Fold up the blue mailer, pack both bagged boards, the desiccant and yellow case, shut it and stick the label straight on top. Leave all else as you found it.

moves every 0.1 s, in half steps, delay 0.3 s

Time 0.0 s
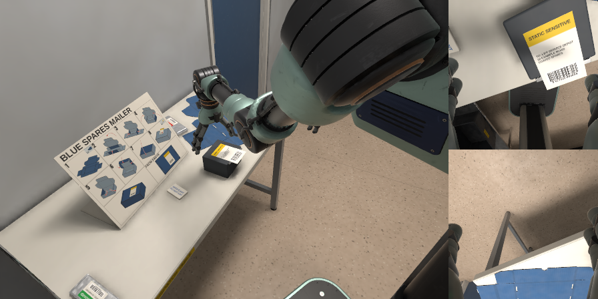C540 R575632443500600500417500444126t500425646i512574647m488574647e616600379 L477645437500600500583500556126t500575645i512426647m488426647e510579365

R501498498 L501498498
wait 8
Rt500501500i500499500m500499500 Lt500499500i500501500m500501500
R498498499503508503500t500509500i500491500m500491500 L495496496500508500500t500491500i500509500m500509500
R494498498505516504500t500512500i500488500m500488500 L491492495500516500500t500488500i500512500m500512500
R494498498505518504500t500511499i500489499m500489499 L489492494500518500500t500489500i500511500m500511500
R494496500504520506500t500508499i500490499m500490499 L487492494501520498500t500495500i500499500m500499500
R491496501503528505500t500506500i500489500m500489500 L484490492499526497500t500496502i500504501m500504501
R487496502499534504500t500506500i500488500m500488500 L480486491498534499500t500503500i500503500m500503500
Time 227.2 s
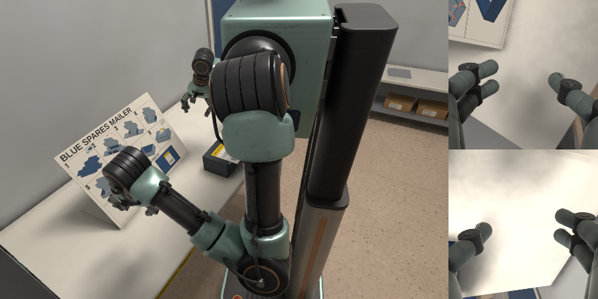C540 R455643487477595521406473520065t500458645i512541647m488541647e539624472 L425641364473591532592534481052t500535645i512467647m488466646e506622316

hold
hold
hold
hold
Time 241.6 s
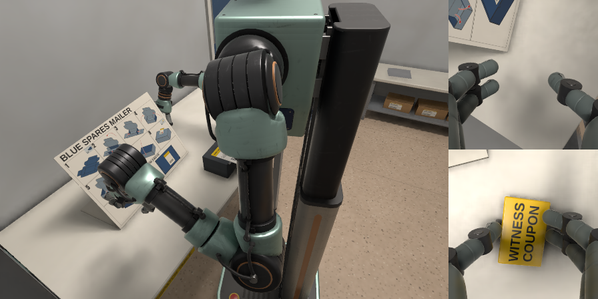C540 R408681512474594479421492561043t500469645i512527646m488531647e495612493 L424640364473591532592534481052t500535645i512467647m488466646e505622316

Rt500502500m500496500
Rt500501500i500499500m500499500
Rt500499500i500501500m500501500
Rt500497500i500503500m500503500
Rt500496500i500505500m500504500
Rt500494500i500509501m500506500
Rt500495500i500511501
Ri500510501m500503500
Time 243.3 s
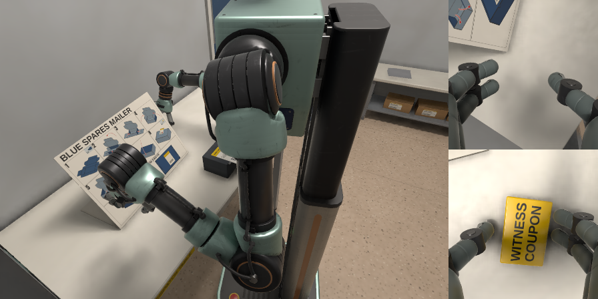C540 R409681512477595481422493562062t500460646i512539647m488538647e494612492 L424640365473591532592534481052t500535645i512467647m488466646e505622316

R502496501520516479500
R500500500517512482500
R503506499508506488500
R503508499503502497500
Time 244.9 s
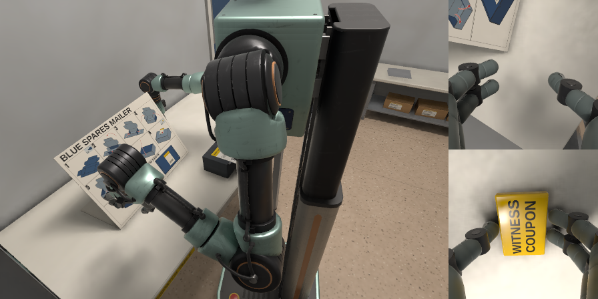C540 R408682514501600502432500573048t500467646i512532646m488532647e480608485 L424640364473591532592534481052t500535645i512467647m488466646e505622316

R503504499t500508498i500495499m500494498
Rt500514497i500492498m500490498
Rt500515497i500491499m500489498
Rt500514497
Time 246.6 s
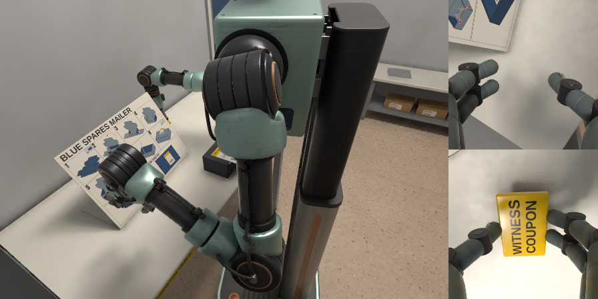C540 R409672514502600502432500573045t500469645i512531647m488531646e483609485 L424640364473591532592534481052t500535645i512467647m488466646e505622316

hold
R516468508504494501500
R532440517505486504500
R545434515504480506500
R555438506507478504500
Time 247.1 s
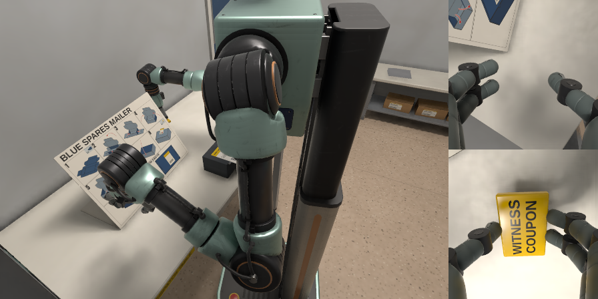C540 R410669515502600503431499572045t500469645i512531647m488531646e484610486 L424640364473591532592534481052t500535645i512467647m488466646e505622316

R566446491509476505500
R572460476508474507500
R576468469508474507500
R578470463509474505500
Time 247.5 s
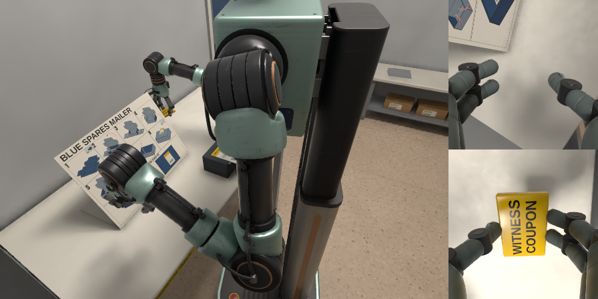C540 R419657516497600507421493561045t500469645i512531647m488531646e499614491 L424640365473591532592534481052t500535645i512467647m488466646e505622316

R577470459507474504500
R574472451507474504500
R565476440507476504500
R557480426507478504500
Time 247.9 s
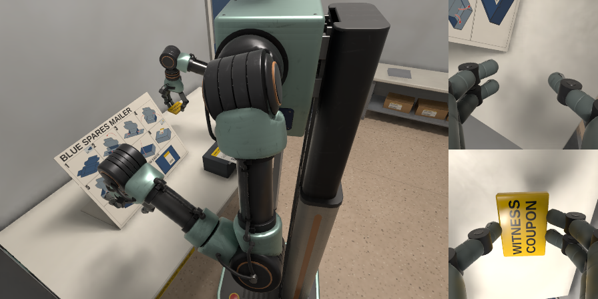C540 R435650509490599513411485544045t500469645i512531647m488531646e519617494 L424640364473591532592534481052t500535645i512467647m488466646e505622316

R545484416505480504500
R536488419505484504500
R522492448
R508496484500498500500
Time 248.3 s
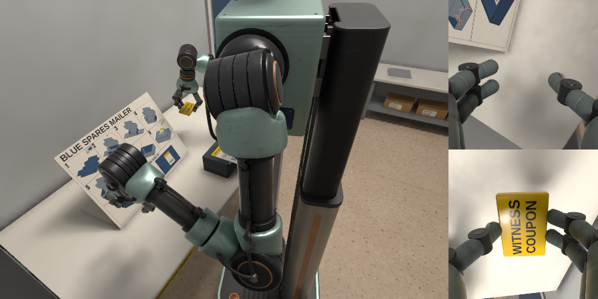C540 R449645492482597516405479524045t500469645i512531647m488531646e532622483 L424640365473591532592534481052t500535645i512467647m488466646e505623316

hold
hold
hold
hold
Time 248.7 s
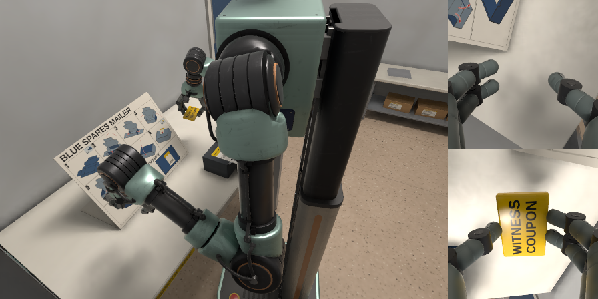C540 R452644485480597517405477520045t500469645i512531647m488531646e533625471 L424640364473591532592534481052t500535645i512467647m488466646e505623317

B497500499
B490500497
R504498499 B479500494
B468501491
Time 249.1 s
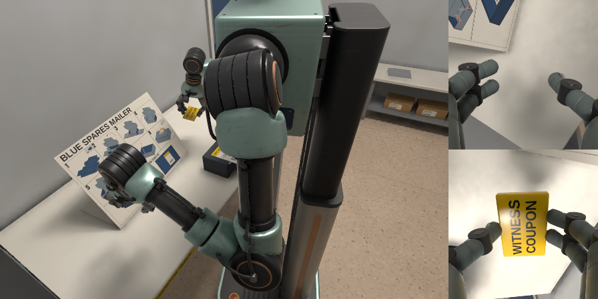C540 R452644486481597516405478520045t500469645i512531647m488531646e534625471 L424640364473591532592534481052t500535645i512467647m488466646e505622316

B459501489
B450501487
B444501485
B438502482
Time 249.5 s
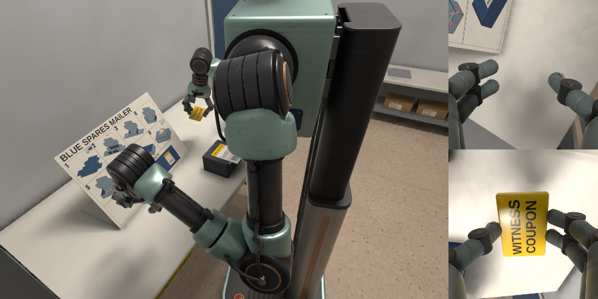C540 R467644485481597517405478523045t500469645i512531647m488531646e549625468 L436640364474591533592534478052t500535645i512467647m488466646e516622314

B436502482
B435502482
B435502482
B437502482
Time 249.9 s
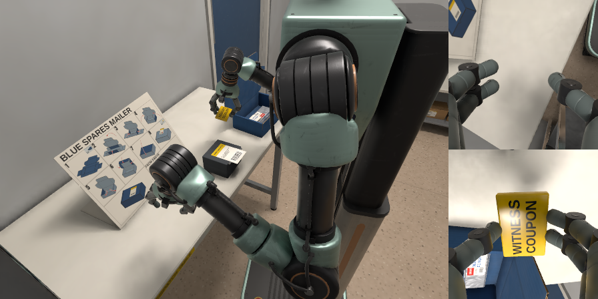C540 R498644482482597518407477528045t500469645i512531647m488531646e578625461 L461640363476591534590534474052t500535645i512467647m488466646e537622308

B442501484
Rt500512497i500489497 B450501486
B457501488
B466501490
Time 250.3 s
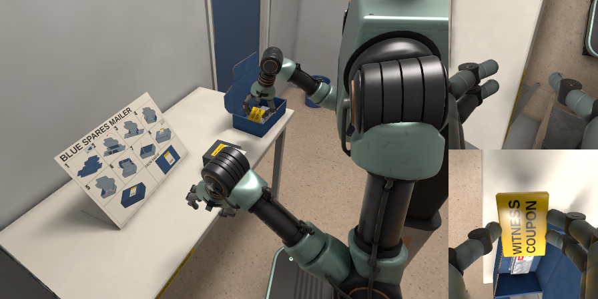C540 R529644476483597519408477533045t500469645i512531647m488531646e608625451 L486640359477591536589534469052t500535645i512467647m488466646e559623301

B475500493
B488500496
hold
hold
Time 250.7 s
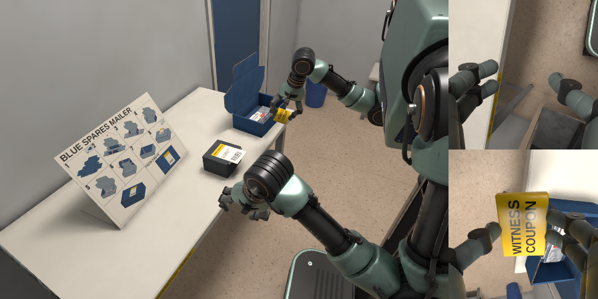C540 R547644472483597519409477535045t500469645i512531646m488530646e624625445 L501640357478591536588535466052t500535645i512467647m488466646e572623297

hold
hold
hold
hold
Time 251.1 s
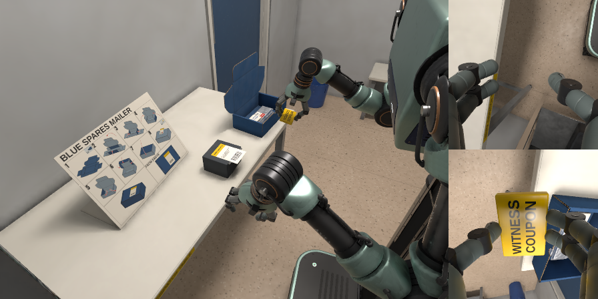C540 R547644473483597519409477536045t500469645i512531646m488530646e625625445 L500640357479591536588534466052t500535645i512467647m488466646e572623297

hold
hold
hold
hold
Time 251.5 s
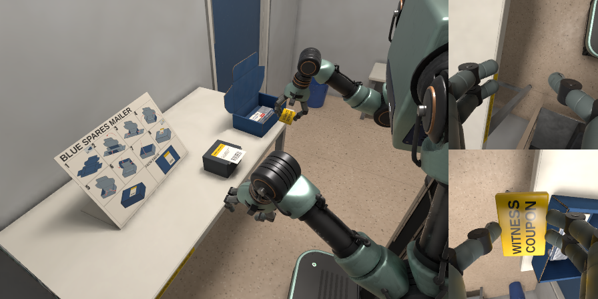C540 R548644472483597519409477536045t500469645i512531646m488530646e626625445 L501640357479591536588534466052t500535645i512467647m488466646e572622297

R499504534496504499500
R497508571493508496500
R496512594490510492500
R494512597488510492500
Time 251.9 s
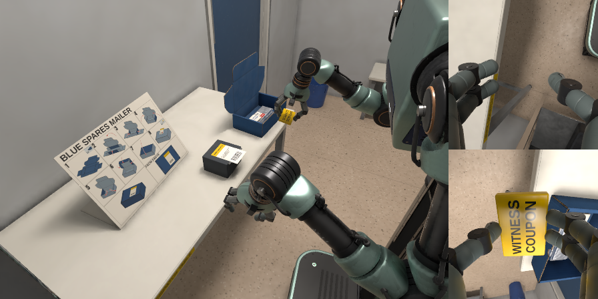C540 R547644473484597519409478536045t500468645i512531646m488530646e626623451 L500640357479591536588534466052t500535645i512467647m488466646e572623297

R493510601487512494500
R492510599489512494500
R493510595489512494500
R494510597490512492500
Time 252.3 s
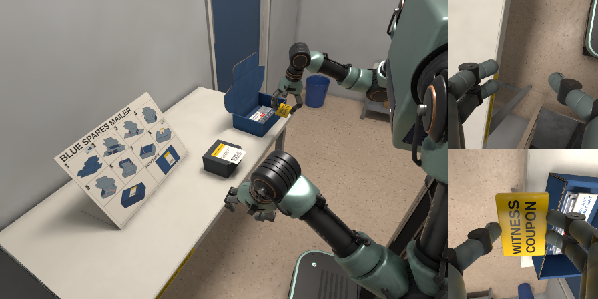C540 R546648494491599512411486544045t500469645i512531646m488530646e627611479 L501640358479591536588534466052t500535645i512467647m488466646e572622297

R490514598492510493500
R482516595491508495500
R467522586495508496500
R446530566499504497500
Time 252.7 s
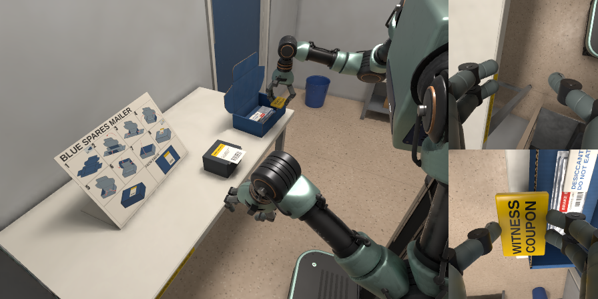C540 R544651518498600503416496554045t500468645i512531646m488530646e619604488 L501640357479591536588534466052t500535645i512467647m488466646e572622297

R447542543
R461556523
R482562509
R496562501
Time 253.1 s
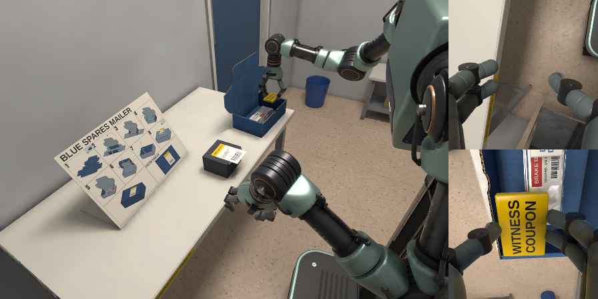C540 R536657533500600499418500557045t500469645i512531646m488530646e599603488 L501640357479591536588534466052t500535645i512467647m488466646e572622297

R501552496
R501532498
R499516497
hold
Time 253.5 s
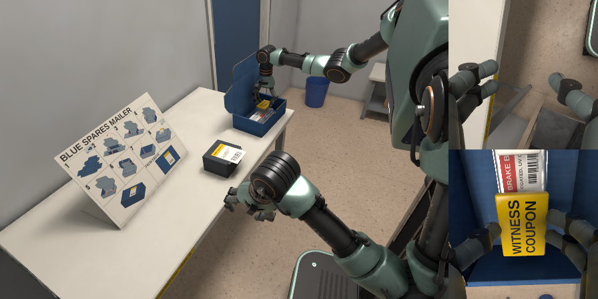C540 R533671535500600499418500557045t500468645i512531646m488530646e593603485 L501640357479591536588534466052t500535645i512467647m488466646e572622296

hold
hold
Ri500491498m500491499
Rt500506499i500496499m500496499
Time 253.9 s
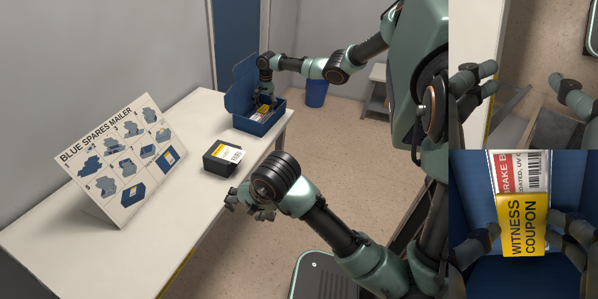C540 R532674535500600500418500557045t500468645i512531646m488530646e592604484 L501640357479591536588534466052t500535645i512467647m488466646e572622296

Rt500499500i500501500m500501500
R501500498t500498500i500501500m500502500
Rt500497500i500503500m500503500
Rt500497500i500504500m500504500
Rt500497500
Rm500503500
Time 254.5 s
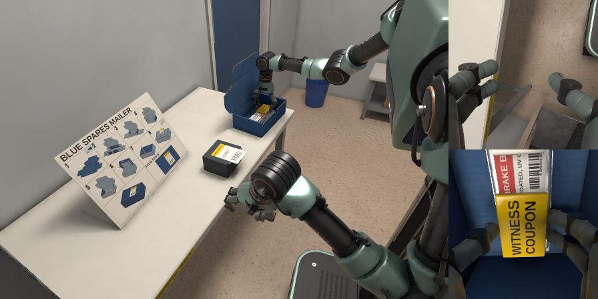C540 R532674535500600500418500557050t500465645i512533646m488533646e592604484 L501640357479591536588534466052t500535645i512467647m488466646e572622297

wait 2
R503498499
R503486499
R503466499
R505444497
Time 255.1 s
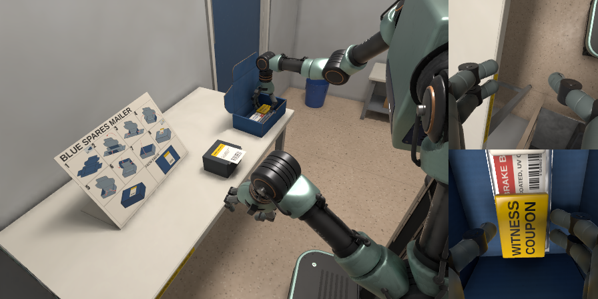C540 R532674535500600500418500557056t500463645i512536646m488536646e592604484 L501640357479591536588534466052t500535645i512467647m488466646e572622297

R506428494
R522426484
R541434472
R558444460
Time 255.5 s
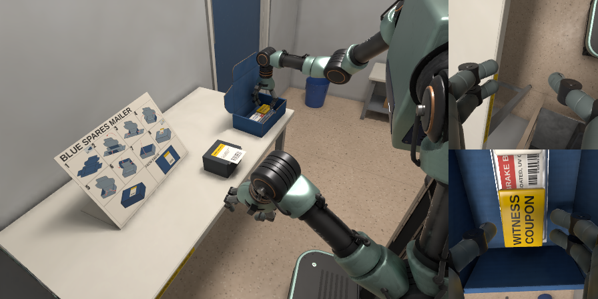C540 R533663535500600501418499557056t500463645i512536646m488536646e596603486 L501640357479591536588534466052t500535645i512467647m488466646e572622296

R568450455
R552466465
R523486482
hold
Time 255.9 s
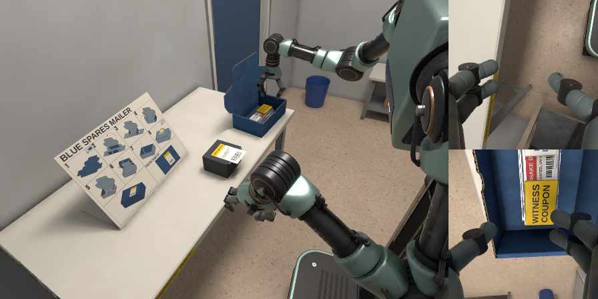C540 R542652529500600501418499557056t500463645i512536646m488536646e615602491 L501640357479591536588534466052t500535645i512467647m488466646e572622296

hold
hold
B501497499
B503490496
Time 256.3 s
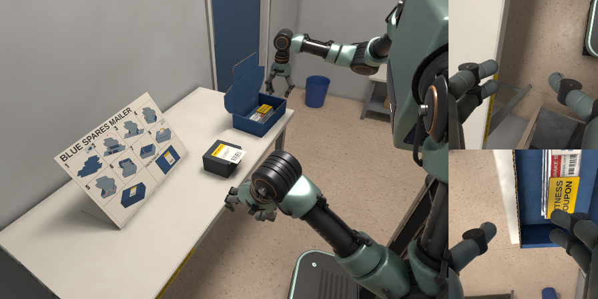C540 R547649525500600500418500557056t500463645i512536646m488536646e618600492 L501640357479591536588534466052t500535645i512467647m488466646e572623297

B505479492
B508469488
B511460485
B513451481
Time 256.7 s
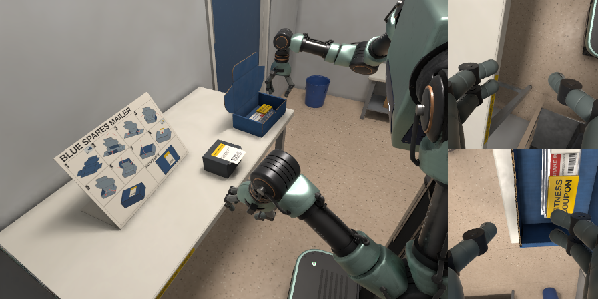C540 R549648529500600501418499558056t500463645i512536646m488536646e620600496 L501640362479591537587534465052t500535645i512467647m488466646e572622301

B514445479
B515440477
B515439476
B516436475
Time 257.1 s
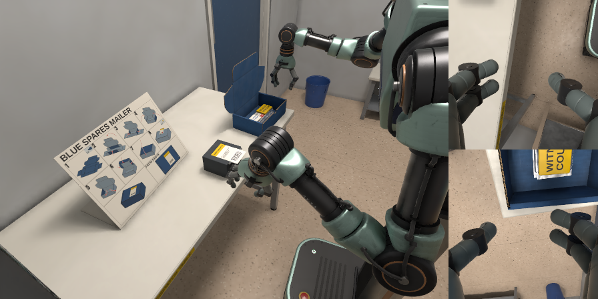C540 R559649551500600500421500562056t500463645i512536646m488536646e630600516 L503640386481591538586534461052t500535645i512467647m488466646e571623325

B516437475
B516436475
B515440477
B513447480
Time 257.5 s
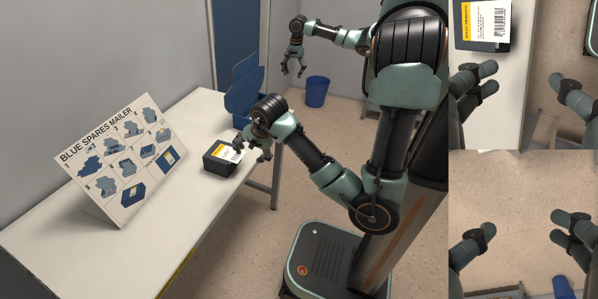C540 R579649586500600500427500568056t500463645i512536646m488536646e645600543 L509640426484591539582534454052t500535645i512467647m488466646e572622356

B512454482
B510461485
B508471489
B505480492
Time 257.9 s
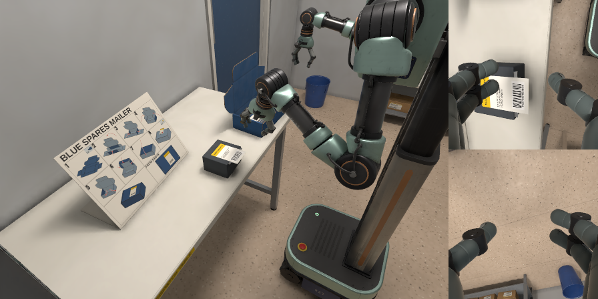C540 R595650611500600500431500572056t500463645i512536646m488536646e660600565 L516640455486591539579534449052t500535645i512467647m488466646e574622383

B502491496
hold
hold
hold
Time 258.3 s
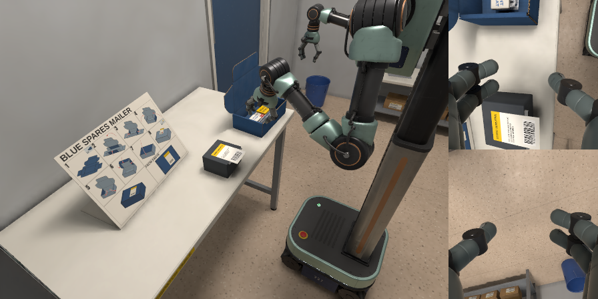C540 R604649623500600500433500574056t500463645i512536646m488536646e666600573 L520640470487591540577534447052t500535645i512467647m488466646e575622393

hold
hold
hold
hold
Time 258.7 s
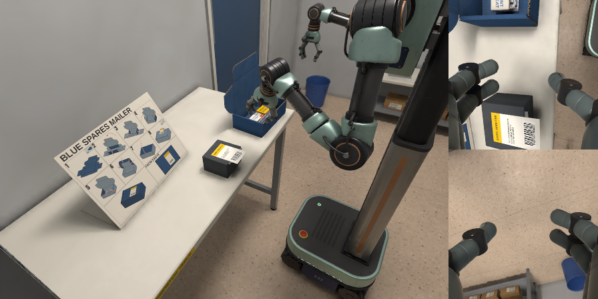C540 R603649621500600500433500574056t500463645i512536646m488536646e665600572 L520640468488591540578534447052t500535645i512467647m488466646e576622393

hold
R501496496
Rt500502500i500499500m500499500 Lt500498500i500502500m500501500
R494504487492508504500t500505500i500495500m500495500 L496504501499506502500t500490500i500505500m500510500
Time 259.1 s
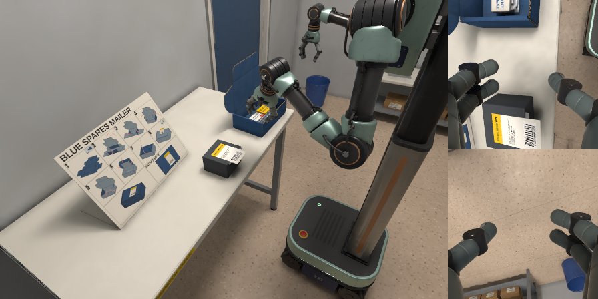C540 R603649622500600500433500574056t500463645i512536646m488536646e665600573 L520640469487591540577534447052t500535645i512467647m488466646e576622393

R482512471485520508500 L489510507497516503500t500495500m500505500
R477514463480528508500t500505500m500495500 L487514508496520505500t500495500i500505500m500505500
R476514460477530507500t500501500i500499500m500499500 L485516508496520505500t500496500i500505500m500504500
R476510458477528507500t500508498i500494499m500494499 L485514508496520505500t500499500i500502500m500501500
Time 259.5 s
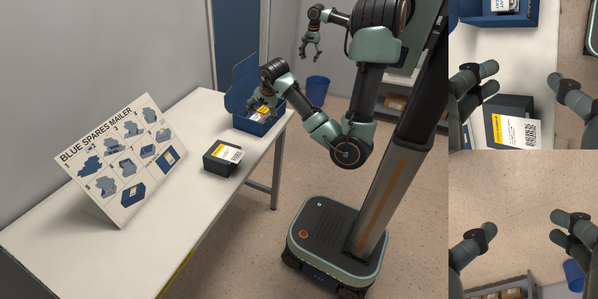C540 R602650620498600496436501577050t500466645i512533646m488534646e665601572 L519641469488591540575535444043t500530646i512469647m488471646e575623395

R474508457477528507500t500501500i500500501m500500501 L487514508499522504500t500493498i500505499m500505499
R476508460475528504500t500507499i500495500m500495500 L489514509499522504500t500498500i500501500m500501500
R476506460475528504500t500498501i500500501m500500501 L489512509498520506500t500493498i500505499m500505499
R476504460473528504500 L490512509498520506500t500502501i500501501m500500501
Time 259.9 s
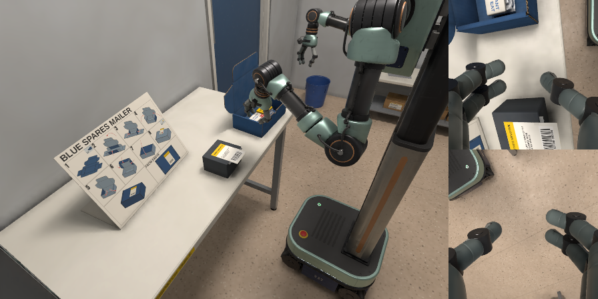C540 R595653610489597479457514589040t500472644i512529646m488529646e662603570 L516645472492592539562535430034t500526645i512474646m488475646e573624399

R475502462474526502500m500501500 L490512509499522504500
R475498462474526502500 L490512511499522504500
R475496462472526501500 L490512511499520504500
R474496464473526499500 L490512509499522504500
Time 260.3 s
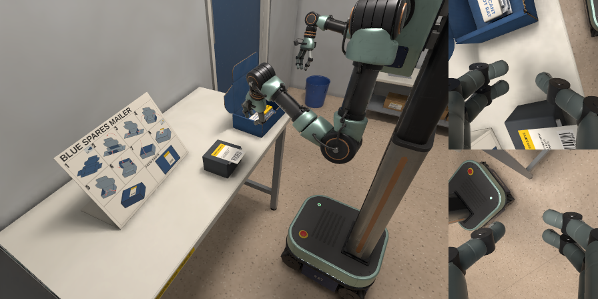C540 R589655601481591463476532592041t500471645i512529647m488529647e659605569 L513648474495592539549536421030t500524645i512477647m488477647e571625403

R474496466472526497500 L492512510499522504500
R473494468472524497500 L492510510499520504500
R472492469472524497500 L492510510499522504500
R470490471472522497500 L494508513501522504500
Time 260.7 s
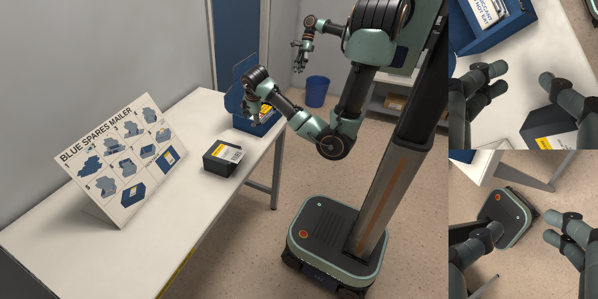C540 R583654593472582450494551586041t500470645i512529647m488529647e657607567 L511651477499592538534536413032t500525646i512476647m488476647e569625407

R469488473470522496500 L494508513501522503500
R469486475470522496500 L494510511501520503500
R466486476470522494500 L494508513501520503500
R463484477468520494500 L496508513501522504500
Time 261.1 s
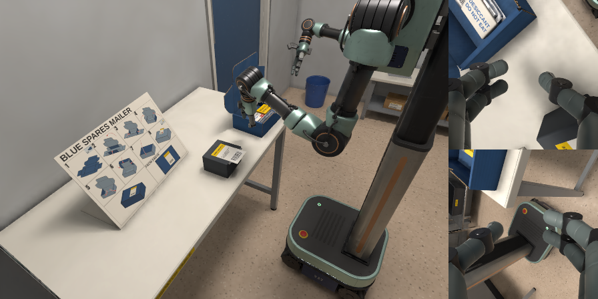C540 R576652587465570438509569572041t500470645i512529647m488529647e652608566 L509654480503592538518537409032t500525646i512476647m488476647e567625412

R463484479468518494500 L496508513503522505500
R460482480469516492500 L496508513503522503500
R459480478469516492500 L496506513501520503500
R456478479467514491500 L498506512501520503500
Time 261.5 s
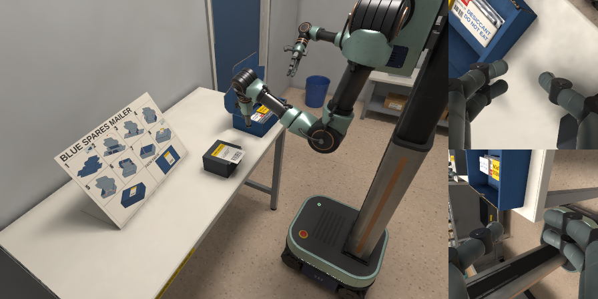C540 R569649583458557430521581554041t500470645i512529647m488529647e646609565 L508656483507592538504538408032t500525646i512476647m488476647e565625416

R456476481467514491500 L498506512503522503500
R455474478467512491500 L497506514503522503500
R453472478465510490500 L499506515503520503500
R453470478465508490500 L499506515503520503500
